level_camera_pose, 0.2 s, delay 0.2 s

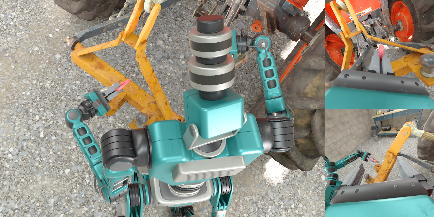R 297 1035 746, -96 27 3, 5 5 100, 94. L 8 1241 659, 72 4 69, 56 55 -62, 10. Camera 1385, 13 90 42, 99 -15 0
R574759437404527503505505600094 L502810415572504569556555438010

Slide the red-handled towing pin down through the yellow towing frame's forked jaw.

R574759436 L497808414563489577575535444000
